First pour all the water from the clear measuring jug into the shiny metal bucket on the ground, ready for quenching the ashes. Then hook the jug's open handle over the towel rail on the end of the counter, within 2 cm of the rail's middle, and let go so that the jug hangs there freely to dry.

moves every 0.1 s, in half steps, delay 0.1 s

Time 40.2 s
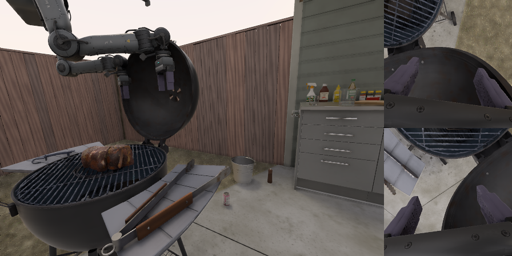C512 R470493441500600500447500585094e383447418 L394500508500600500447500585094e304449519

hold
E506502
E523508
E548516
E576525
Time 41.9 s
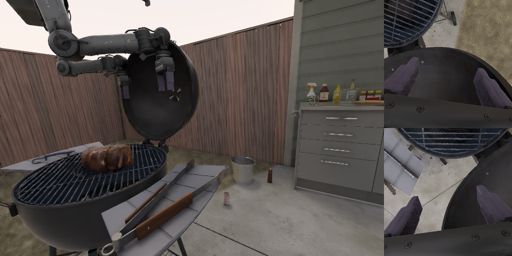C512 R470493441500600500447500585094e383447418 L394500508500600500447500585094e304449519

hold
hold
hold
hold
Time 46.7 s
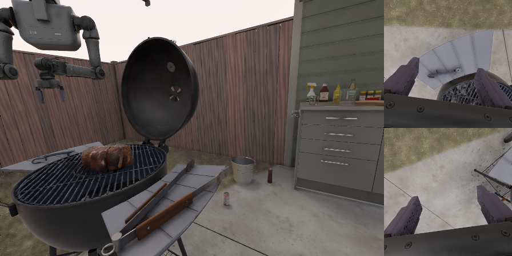C512 R208493432500600500593500537094e200447522 L288500496500600500593500537094e314449582

B494504488
B497502494
B499502499
B499504500
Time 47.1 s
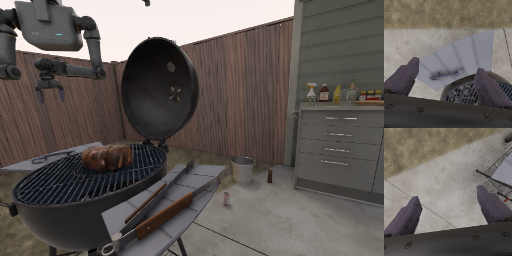C512 R206493435500600500594500535094e200447525 L286500497500600500594500535094e315449583

B498507499
B496511499
B494515499
B493519498
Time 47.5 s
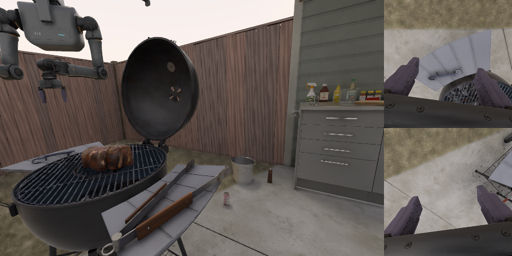C512 R209493438500600500594500535094e203447528 L290500500500600500594500535094e319449586

B492523497
B490527497
B489530497
B488533497
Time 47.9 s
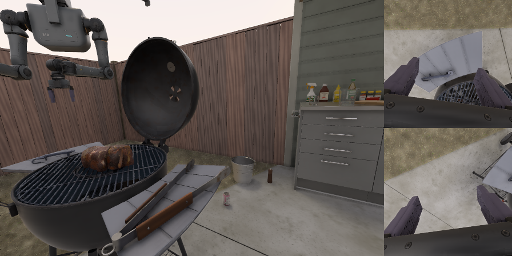C512 R217493447500600500594500534094e212447537 L299500508500600500594500534094e328449593

B487536496
B486539495
B485542495
B484545495
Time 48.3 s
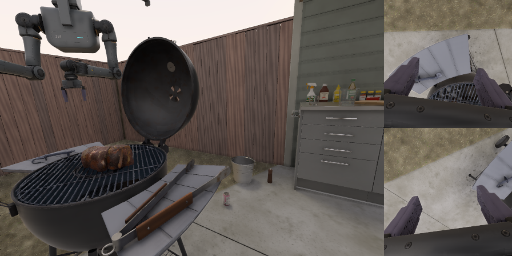C512 R230493459500600500595500533094e226447549 L312500519500600500595500533094e343449604

B483548495
B482551495
B481553495
B480555494
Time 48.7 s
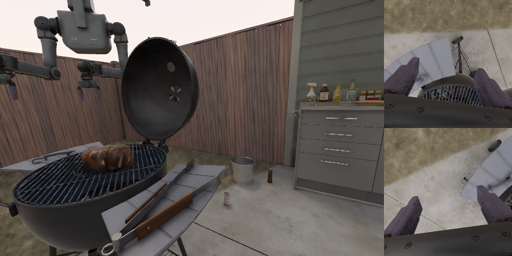C512 R246493475500600500595500531094e244447565 L330500533500600500595500531094e362449618

B480558494
B479560494
B478562493
B478563493
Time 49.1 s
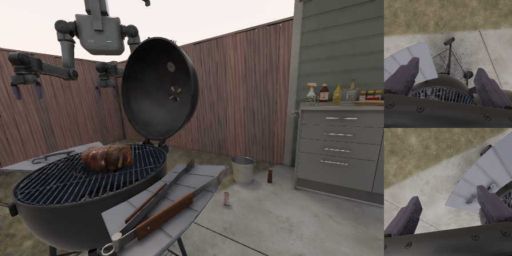C512 R266493493500600500596500529094e266447583 L351500550500600500596500529094e384449634

B477565493
B477566493
B476567493
B476568493
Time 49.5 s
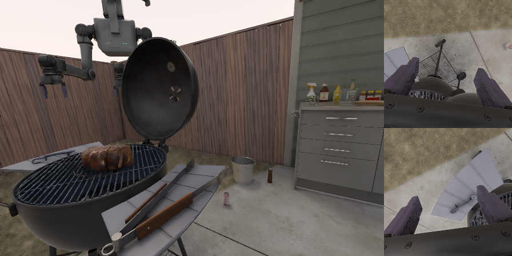C512 R289493513500600500596500527094e290447603 L374500568500600500596500527094e410449651

B476569492
B476569492
B475569493
B475569493
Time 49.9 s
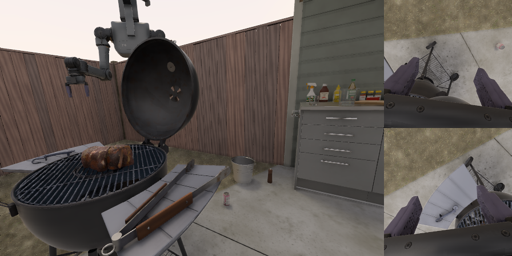C512 R312493533500600500597500525094e316447623 L399500586500600500597500525094e437449668

B476570493
B476569492
B476568492
B476567493
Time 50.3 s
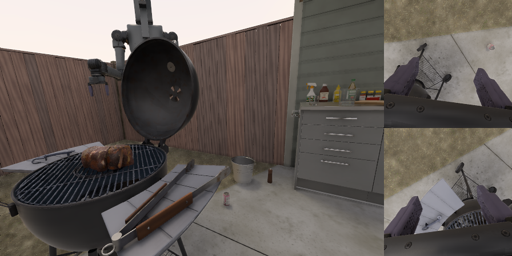C512 R337493553500600500597500523094e343447643 L425500604500600500597500523094e465449685

B476567493
B477566493
B477565493
B478563493
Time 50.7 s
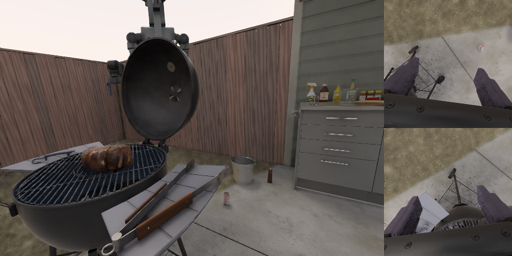C512 R361493571500600500598500520094e369447661 L450500620500600500598500520094e491449701

B478561494
B479559494
B480557494
B480555494
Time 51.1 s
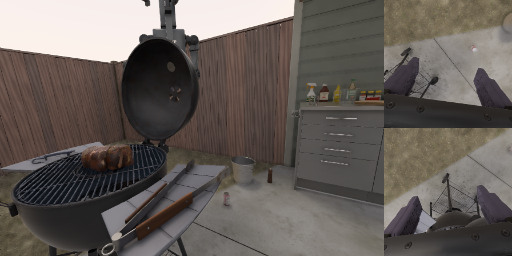C512 R383493587500600500598500518094e392447677 L473500634500600500598500519094e516449714

B481552494
B482550495
B483547495
B485544495
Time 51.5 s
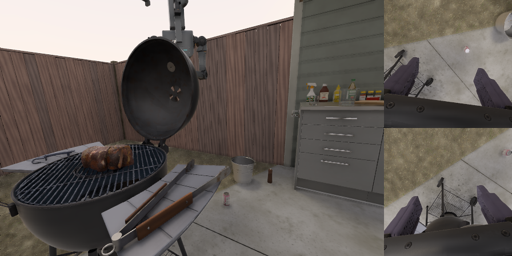C512 R402493600500600500599500517094e412447690 L493500646500600500599500517094e536449725

B486542495
B486539496
B487535497
B489531497
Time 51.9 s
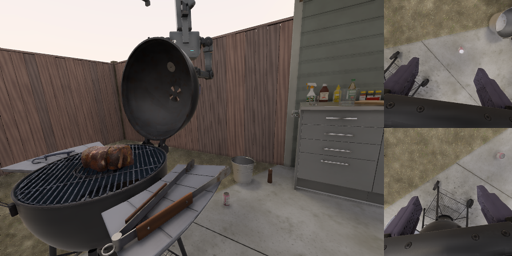C512 R416493610500600500599500516094e428447700 L508500655500600500599500516094e553449733

B490528497
B491525497
B492522497
B494518498
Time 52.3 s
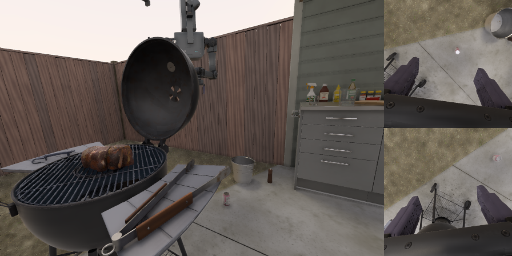C512 R426493617500600500599500515094e439447706 L518500660500600500599500515094e563449738

B495514499
B496510499
B497506499
B499503500
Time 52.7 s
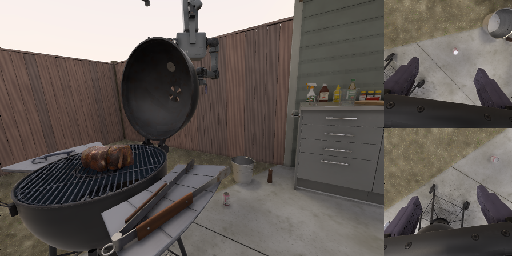C512 R430493620500600500599500514094e443447709 L522500663500600500599500514094e568449741

B502502500
B507504501
B512508502
B518511504
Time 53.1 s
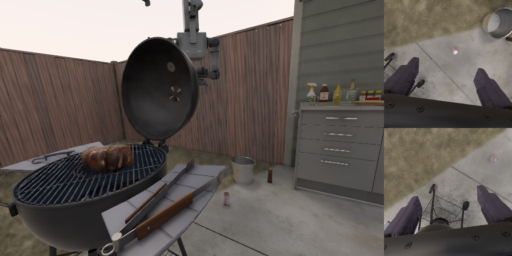C512 R432493617500600500599500515094e445447706 L524500661500600500599500515094e570449738

B523514505
B528518505
B533521506
B538523507
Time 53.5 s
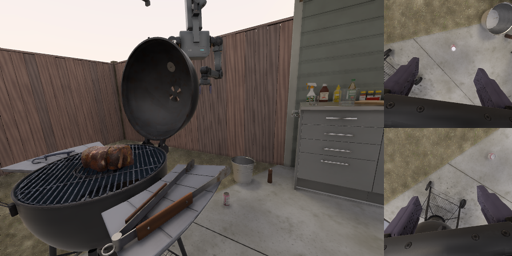C512 R444493605500600500599500516094e455447694 L535500650500600500599500516094e580449729

B542526508
B545529509
B548531510
B551532510
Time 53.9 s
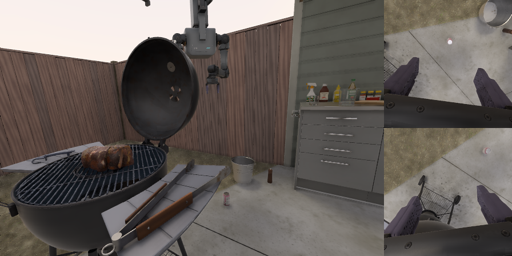C512 R463493585500600500598500519094e472447675 L553500633500600500598500519094e595449713

B554534510
B557535511
B558536511
B559537512
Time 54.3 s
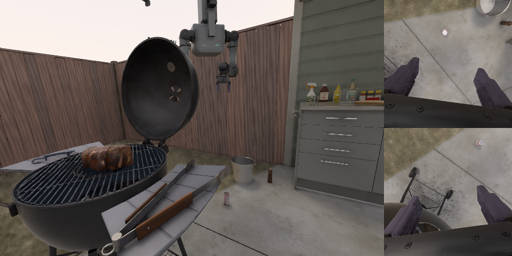C512 R487493561500600500597500522094e494447651 L576500612500600500597500522094e615449693

B560538512
B560538512
B560538511
B559537511
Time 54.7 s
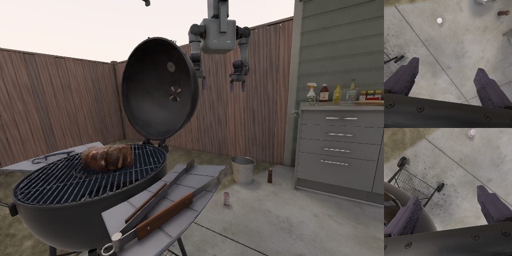C512 R515493537500600500597500526094e518447627 L601500591500600500597500526094e638449673

B558536511
B556535511
B553534510
B550532510
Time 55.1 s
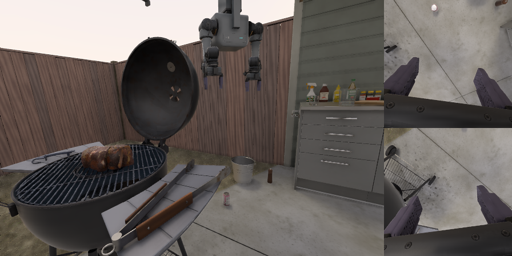C512 R541493514500600500596500529094e541447605 L626500571500600500596500529094e660449655

B548530510
B544528509
B540525507
B536522506
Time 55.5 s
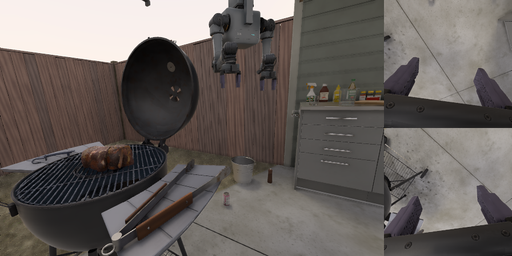C512 R563493498500600500595500532094e560447588 L646500557500600500595500532094e677449642

B532519506
B526517506
B520513504
B510505503
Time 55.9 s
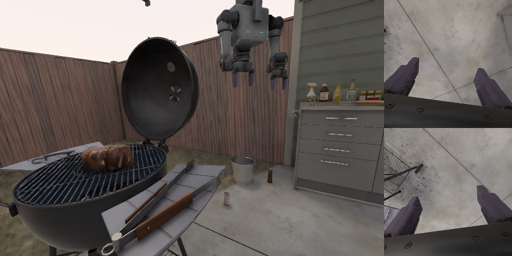C512 R576493488500600500594500533094e572447578 L659500548500600500594500533094e688449634

hold
B499498501
hold
hold
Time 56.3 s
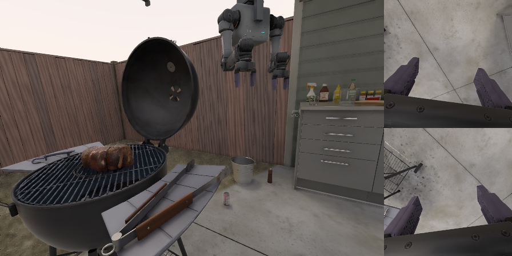C512 R576493487500600500594500534094e572447577 L658500548500600500594500534094e688449633

hold
hold
R500504500 L500504500
R500514500e500514500 L500514500e500514500
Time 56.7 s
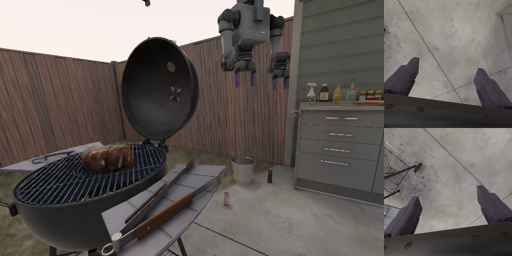C512 R577493487500600500594500534094e572447577 L658501548500600500594500534094e688449633

R500530500e500532500 L500528500e500532500
R500542502e500542500 L500542502e500542500
R500548500e500542500 L500550500e500542500
R500552500e500540500 L500552500e500540500
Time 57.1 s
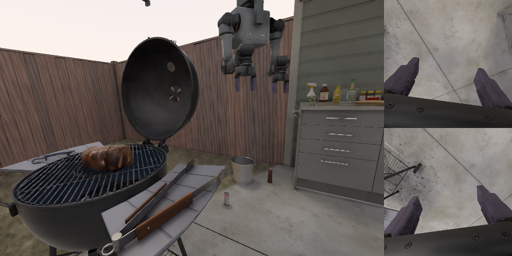C512 R577502487500600500594500534094e572455577 L658510548500600500594500534094e688457633

R500542500e500540500 L500542500e500540500
R500538500e500540500 L500538500e500540500
R500538500e500540500 L500538500e500540500
R500538500e500540500 L500538500e500540500
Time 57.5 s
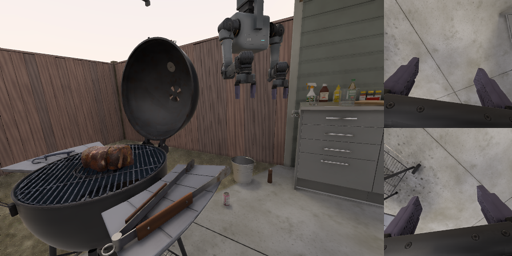C512 R577512487500600500594500534094e572464577 L658519548500600500594500534094e688466633

R500538500e500540500 L500538500e500540500
R500540500e500540500 L500540500e500540500
R500540500e500540500 L500540500e500540500
R500536500e500540500 L500536500e500540500
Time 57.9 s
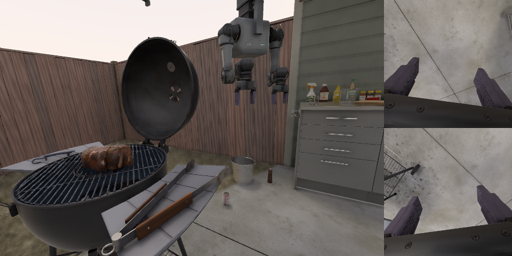C512 R577521487500600500594500534094e572473578 L658528548500600500594500534094e688475633

R500526500e500540498 L500526500e500540500
L500512500
hold
hold
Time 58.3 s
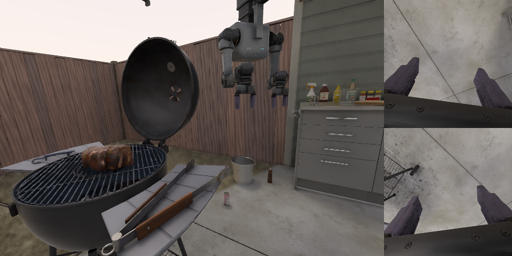C512 R577524487500600500594500534094e572479577 L658531548500600500594500534094e688480633

hold
hold
R500502500 L508498501498502500460
L520492502494506499460
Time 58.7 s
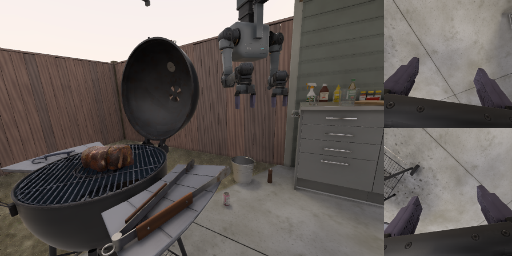C512 R576524487500600500594500534094e572478577 L659531548500600499594500533094e688480634

L539486507490514501460
L555480509486520500500
L567472510482524498467
L579468512480526496500
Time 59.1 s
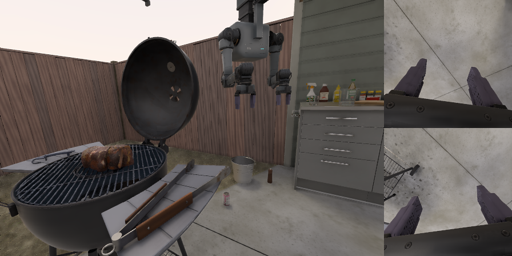C512 R577524487500600500594500534094e572478577 L670526550500599489598503519056e691479644

L585468514483528494500
L589468517485528488500
L591468517488528484500
L594468520490528481500
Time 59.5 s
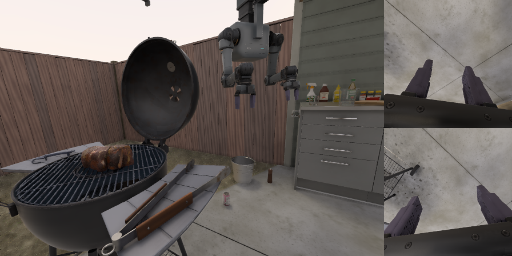C512 R577524487500600500594500534094e572478577 L690519553503597477600496497051e689476656

L592470521495528477500
L592472523499526476500
L594472523501526476500
L592474525503524474500
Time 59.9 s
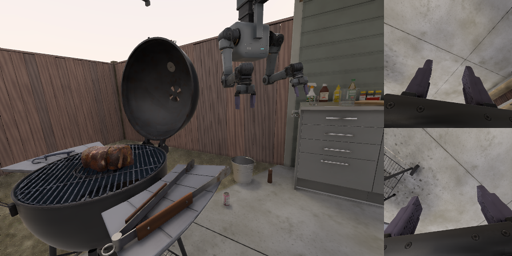C512 R577524487500600500594500534094e572478577 L711512558515595473595478476051e688475661

L589474527507524475500
L593474527509524475500
L589476529511522475500
L591478531513522475500
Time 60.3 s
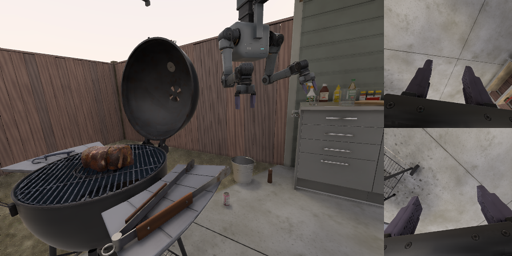C512 R576524487500600500594500534094e572478577 L731507565528593475583464458051e690474662

L593478531517524478500
L589480533519524480500
L588482535518524482500
L590482537520524482500
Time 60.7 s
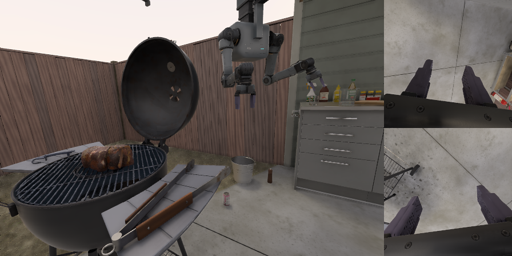C512 R577524487500600500594500534094e572478577 L752502572538590481567459438051e688476657

L590482537520524484500
L594484540522526487500
L592486541522526489500
L594486542521528490500
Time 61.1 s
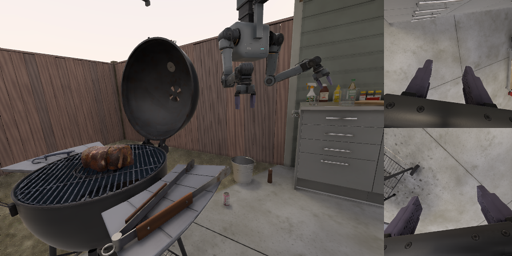C512 R577524487500600500594500534094e572478577 L772499581544589487549464420051e689478647

L593488544521528492500
L593488544521528494500
L593490546519530496500
L593492548518530498500
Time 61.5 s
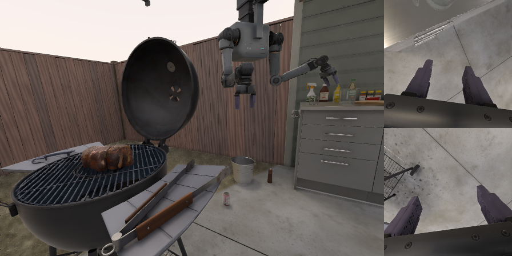C512 R577524487500600500594500534094e572478577 L793497591545589490528476407051e697479633

L593494548518530502500
L593494550516532504500
L591496549514532504500
L588500551512532503500
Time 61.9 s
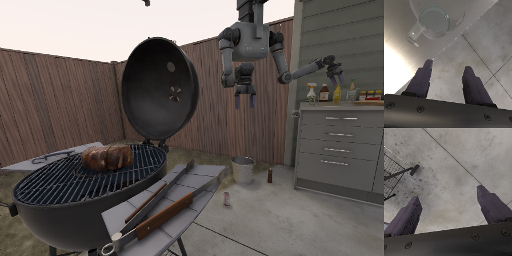C512 R577524487500600500594500534094e572478577 L813496602540591491504488401051e714475622

L588500553509532505500
L587502551507532507500
L587504551505532509500
L582504552505532509500
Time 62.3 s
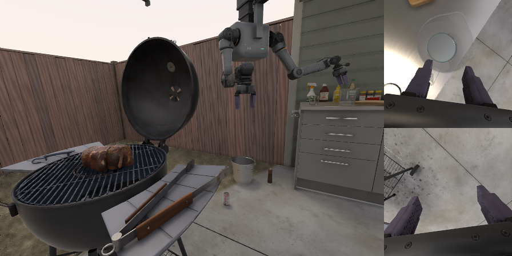C512 R577524487500600500594500534094e572478577 L833497613531594486479493402051e735464625

L575504549503528506500
L561506542501524506500
L541504529502518504500
L526502517502510502500
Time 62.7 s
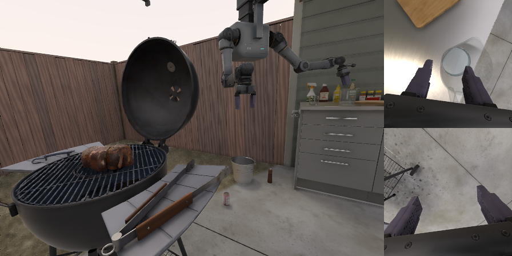C512 R577524487500600500594500534094e572478577 L847497622524596483461493408051e751451636

L511504507
L502502502500500500500
hold
hold
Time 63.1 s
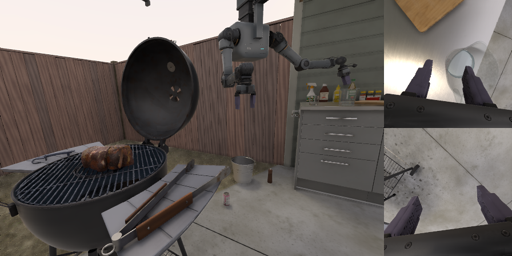C512 R577524487500600500594500534094e572478577 L848498623523596482460493409051e753449637

L498504496
L495512493e499502506
L493528493e498502514
L495540495
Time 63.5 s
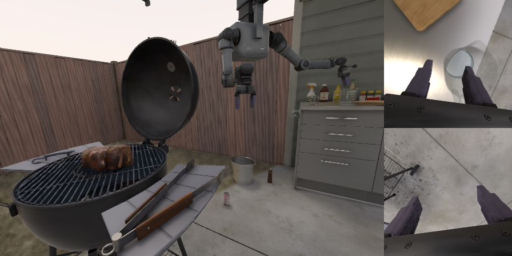C512 R577524487500600500594500534094e572479577 L847501622523596483460493409051e752449639

L497550496
L498554498
L500548500
L500538502500500500460e502494514
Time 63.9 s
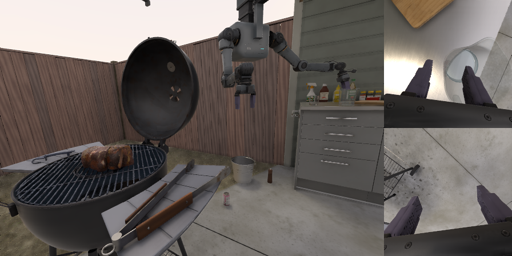C512 R577524487500600500594500534094e572479577 L847512622523596483460493409051e751450642

L500526500500500500460e505492511
L502514500500500500460
hold
L500500500500500500460
